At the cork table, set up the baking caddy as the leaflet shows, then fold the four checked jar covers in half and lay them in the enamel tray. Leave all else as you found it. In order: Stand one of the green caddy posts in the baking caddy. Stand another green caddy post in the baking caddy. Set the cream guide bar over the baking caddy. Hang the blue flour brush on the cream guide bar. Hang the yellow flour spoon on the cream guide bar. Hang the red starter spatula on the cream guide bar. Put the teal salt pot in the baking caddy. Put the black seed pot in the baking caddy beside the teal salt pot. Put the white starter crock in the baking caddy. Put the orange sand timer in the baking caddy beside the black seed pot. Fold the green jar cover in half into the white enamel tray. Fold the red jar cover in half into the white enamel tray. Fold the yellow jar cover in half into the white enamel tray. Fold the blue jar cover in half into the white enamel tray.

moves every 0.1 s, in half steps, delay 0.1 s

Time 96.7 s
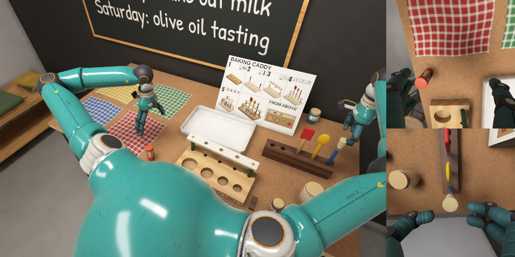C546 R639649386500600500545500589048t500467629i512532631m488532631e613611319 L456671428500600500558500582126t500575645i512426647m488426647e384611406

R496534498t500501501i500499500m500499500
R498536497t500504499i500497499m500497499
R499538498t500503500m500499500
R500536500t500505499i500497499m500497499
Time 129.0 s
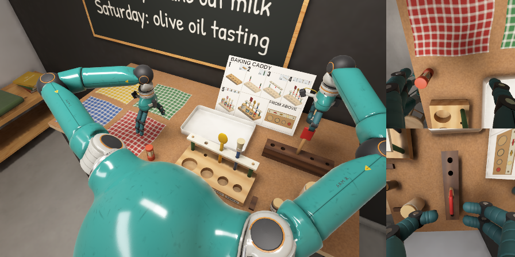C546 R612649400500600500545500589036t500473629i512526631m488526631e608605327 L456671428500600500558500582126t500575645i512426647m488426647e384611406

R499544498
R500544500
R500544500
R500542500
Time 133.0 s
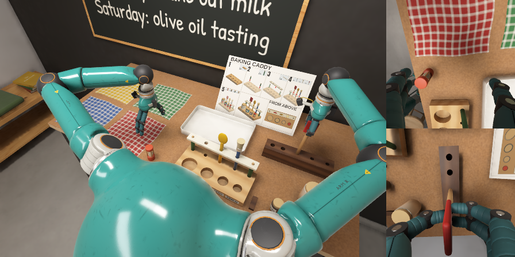C546 R612654400500600500545500589003t500487629i512508630m488507630e609608326 L456671428500600500558500582126t500575645i512426647m488426647e384611406

R498464501e491476505
R492464499
R480464497
R462464497
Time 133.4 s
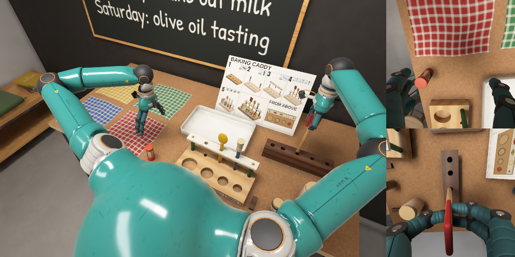C546 R610646399500600500545500589003t500487629i512508630m488507630e607603327 L456671428500600500558500582126t500575645i512426647m488426647e384611406

R448460495
R439460494
R434462493
R431464495
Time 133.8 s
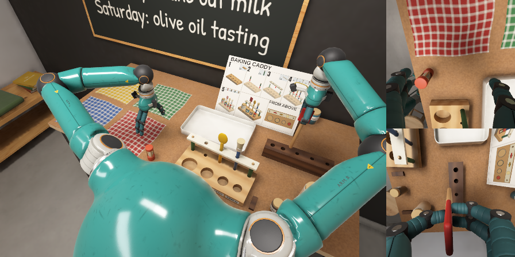C546 R597638398500600500545500589003t500487629i512508630m488507630e606599327 L456671428500600500558500582126t500575645i512426647m488426647e384611406

R430470501
R429482509498502501500
R428492518498504501500e476486524
R426496522501504502500
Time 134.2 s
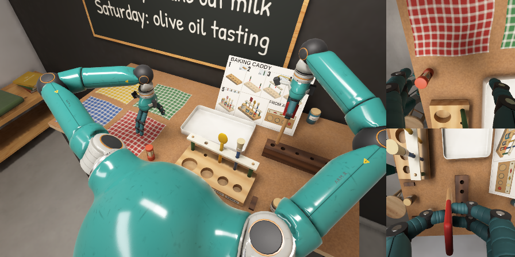C546 R582633400500600500547500588003t500487629i512508630m488507630e601596332 L456671428500600500558500582126t500575645i512426647m488426647e384611406

R426496522
R426498522500502500500
R426498522
R424498523501504502500
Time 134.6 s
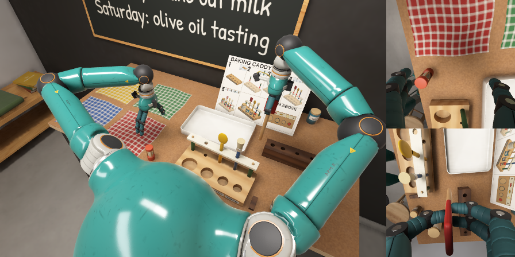C546 R565633405500600500548500588003t500487629i512508630m488507630e594595339 L456671428500600500558500582126t500575645i512426647m488426647e384611406

R424498523501504502500
R426498522e456488534
R426498522500502500500
R426498522500504500500
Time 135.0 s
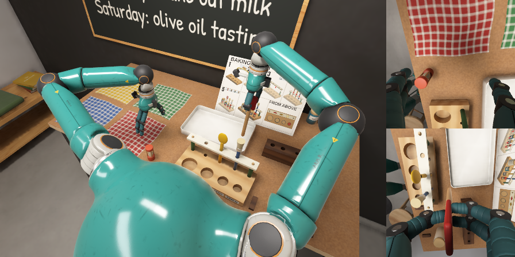C546 R549632410500600500550500586003t500487629i512508630m488507630e585593347 L456671428500600500558500582126t500575645i512426647m488426647e384611406

R426498522
R431500515501502502500
R434500506
R441500492500502500500
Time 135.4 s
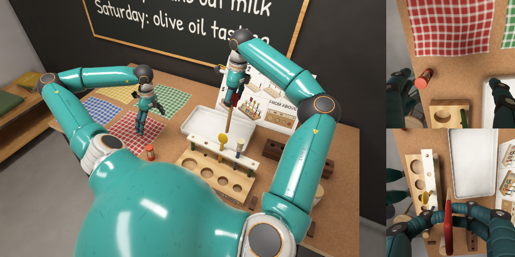C546 R533632413500600500552500586003t500487629i512508630m488507630e575592353 L456671428500600500558500582126t500575645i512426647m488426647e384611406

R447500480
R452500474e489486499
R455500471
R455502471
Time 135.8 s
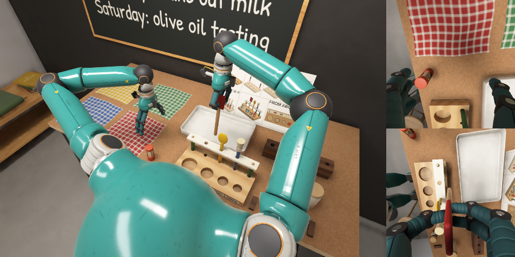C546 R522632408500600500552500585003t500487629i512508630m488507630e571590354 L456671428500600500558500582126t500575645i512426647m488426647e384611406

R458506475
R468508482
R480512487
R491512495
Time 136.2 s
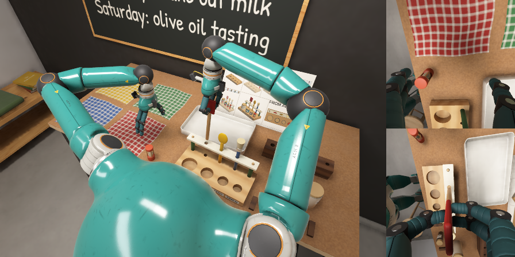C546 R515634403500600500552500585003t500487629i512508630m488507630e570590355 L456671428500600500558500582126t500575645i512426647m488426647e384611406

R497508500
hold
Rt500508497m500492495
hold
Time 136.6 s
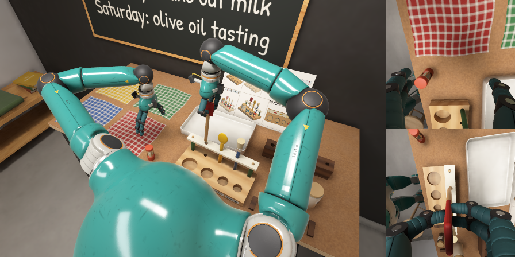C546 R515635403500600500552500585003t500487629i512508630m488507630e570590355 L456671428500600500558500582126t500575645i512426647m488426647e384611406

hold
R500502500
R501506502
R501508502502500499500
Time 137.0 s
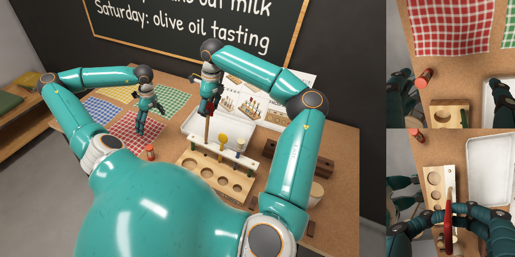C546 R515636403500600500552500585003t500487629i512508630m488507630e570591355 L456671428500600500558500582126t500575645i512426647m488426647e384611406

R501510502
R500512500502500499500
R500514500
R500514500
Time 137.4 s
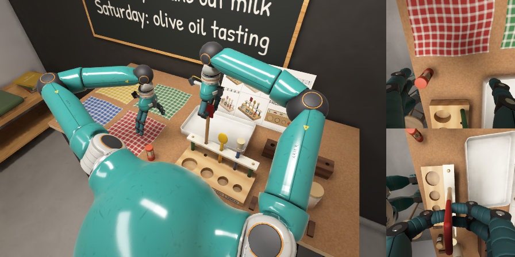C546 R515639404501600501552499585003t500487629i512508630m488507630e571592355 L456671428500600500558500582126t500575645i512426647m488426647e384611406

R500514500
R500516500
R500520500
R500526500
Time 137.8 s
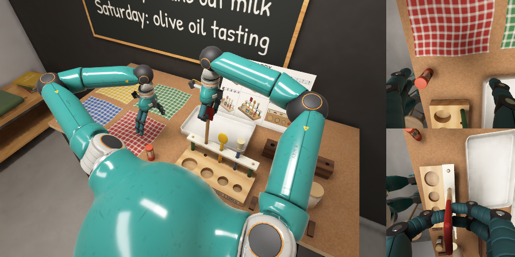C546 R515642404501600501552498585003t500487629i512508630m488507630e571593356 L456671428500600500558500582126t500575645i512426647m488426647e384611406

R500532500
R500534500
R500534500e504508502
R500536500
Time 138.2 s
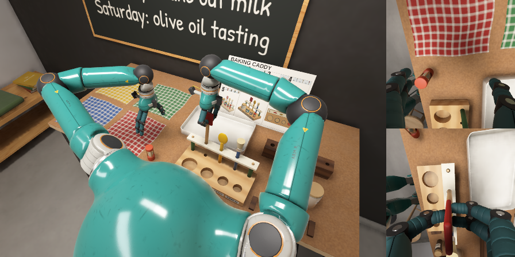C546 R515649404501600501552499585003t500487629i512508630m488507630e572596357 L456671428500600500558500582126t500575645i512426647m488426647e384611406

R500534497
R500536497
R500530500
R498526501
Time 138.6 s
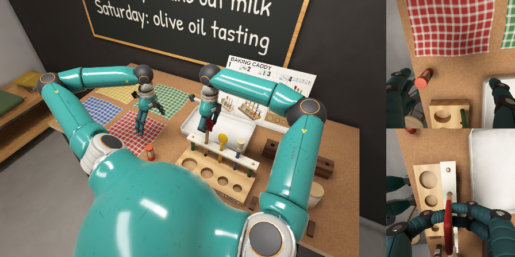C546 R515656404501600501552499585003t500487629i512508630m488507630e573599357 L456671428500600500558500582126t500575645i512426647m488426647e384611406

R500518500
R500516500
R500516500
R500516500
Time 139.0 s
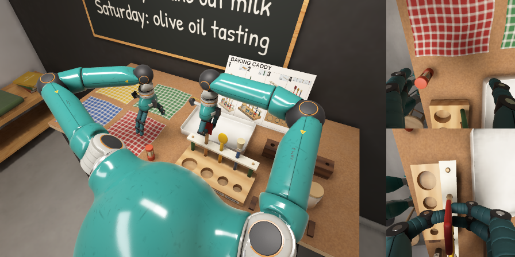C546 R515661404501600501552499585003t500487629i512508630m488507630e574602358 L456671428500600500558500582126t500575645i512426647m488426647e384611406

R500514500
R500514500
R500514500
R500512500
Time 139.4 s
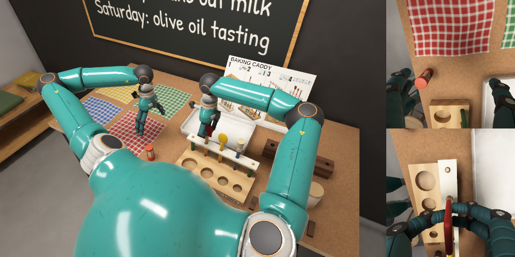C546 R515664404501600501552499585003t500487629i512508630m488507630e574604359 L456671428500600500558500582126t500575645i512426647m488426647e384611406

R499510498
hold
hold
hold
Rt500504498i500496499m500495498
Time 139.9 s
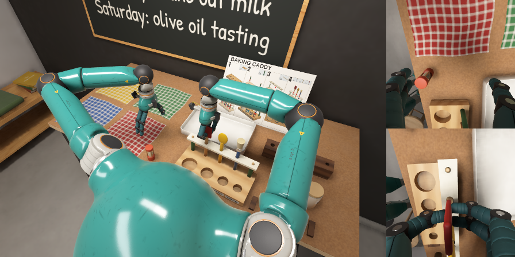C546 R515665404501600501552498585003t500487629i512508630m488507630e574604359 L456671428500600500558500582126t500575645i512426647m488426647e384611406

R500502500t500500501i500499500m500499500
Rt500498500i500501500m500501500
Rt500497500i500503500m500503500
Rt500497499i500504499m500504499
R500500500t500493500i500510500m500511500
Rt500485500i500517500m500518500
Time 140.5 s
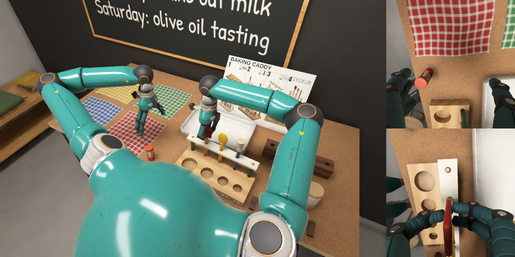C546 R515665404501600501552499585010t500484629i512511630m488510630e574604359 L456671428500600500558500582126t500575645i512426647m488426647e384611406

Rt500488500
Rt500501500i500502500m500502500
R500496500t500499500i500504500m500504500
R500490500t500496500i500506500m500506500
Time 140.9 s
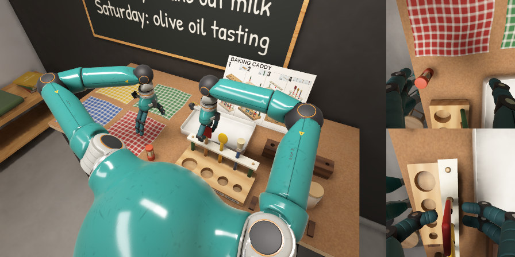C546 R515665404501600501552499585032t500475629i512523630m488524630e574604359 L456671428500600500558500582126t500575645i512426647m488426647e384611406

R501476502t500493500
R501462502
R500450500
R500444500
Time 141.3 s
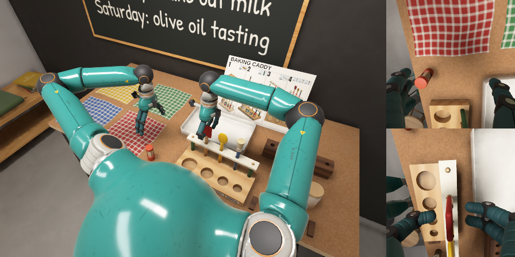C546 R515660404501600501552498585044t500469629i512530630m488530631e574602358 L456671428500600500558500582126t500575645i512426647m488426647e384611406

R501444502e491464492
R503446500t500498501i500502501m500502501e493468491
R512450496t500495507i500511512m500510512e503474488
R525456493t500490513i500512514m500511514 Le501504502
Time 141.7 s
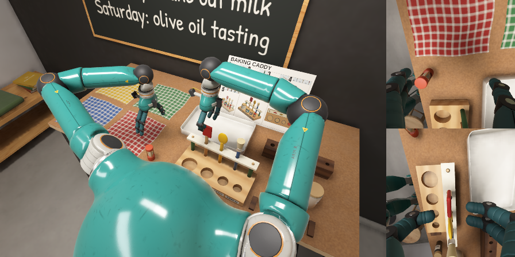C546 R515647404501600501552499585047t500467630i512531631m488532631e573594356 L456671428500600500558500582126t500575645i512426647m488426647e384611406

R550470486t500491512
R576484477t500494508i500503505m500503505
R589488471m500501502
R595494469499498498500t500500499i500499499m500499499e566500449
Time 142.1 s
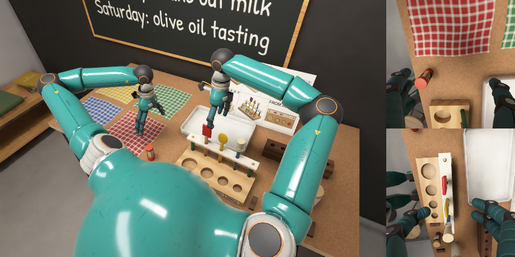C546 R528641400501600501552498585069t500457644i512543645m488543645e584593348 L456671428500600500558500582126t500575645i512426647m488426647e384611406

R596494467499494498500t500493501i500507502m500507502e563498444
R591496465499488498500t500489502i500510502m500510502
R591500457500480497500t500490502m500510502
R590500453499474496500
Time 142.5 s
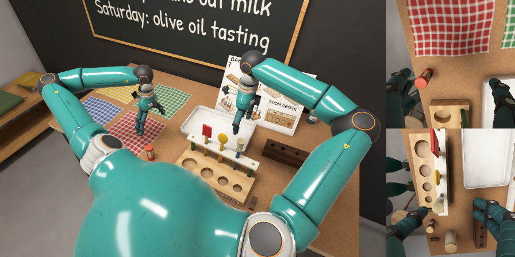C546 R546640393501600501548498588080t500451645i512548646m488548646e595594338 L456671428500600500558500582126t500575645i512426647m488426647e384611406

R589502451499470496500
R587502453499468496500
R587502453499466496500e541508425
R587502453499466496500
